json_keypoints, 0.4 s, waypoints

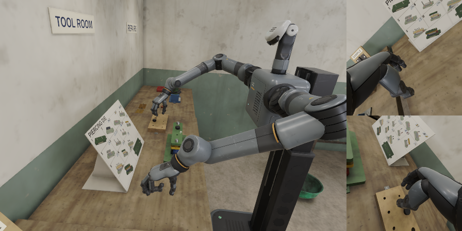R 633 -273 126, -1 1 -100, 74 67 0, 39, tips 16 19 124, 26 74 124, 6 75 125, -13 40 67. L 520 420 113, 0 0 -100, -100 -4 0, 65, tips 17 -6 123, 27 -87 125, 6 -87 125, -13 -40 66. Base. Camera 451 976 633, 7 -92 -38, -99 -10 6
{"right": {"points": [633.8, -274.8, 246.1, 610.8, -293.3, 126.1, 654.9, -253.6, 126.2], "thumb": [16.3, 18.9, 123.6], "index": [26.0, 74.5, 124.4], "middle": [5.6, 74.8, 124.8], "ring": [-13.1, 40.2, 66.5]}, "left": {"points": [519.7, 419.4, 233.3, 477.6, 418.4, 113.2, 562.6, 421.6, 113.4], "thumb": [17.0, -5.8, 123.4], "index": [27.3, -87.4, 124.8], "middle": [5.6, -87.3, 124.8], "ring": [-13.1, -40.2, 66.4]}, "base": [0.0, 0.0, 0.000]}

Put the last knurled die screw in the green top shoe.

{"right": {"points": [676.0, -336.0, 191.6, 651.0, -352.4, 71.6, 701.6, -320.0, 71.7], "thumb": [16.2, 18.1, 123.3], "index": [25.6, 74.8, 124.1], "middle": [5.6, 74.9, 124.9], "ring": [-13.2, 40.2, 66.3]}, "left": {"points": [519.7, 419.7, 233.1, 477.6, 418.6, 112.9, 562.5, 421.8, 113.2], "thumb": [16.9, -5.9, 123.5], "index": [27.4, -87.2, 124.8], "middle": [5.6, -88.1, 124.1], "ring": [-13.3, -40.2, 66.5]}}
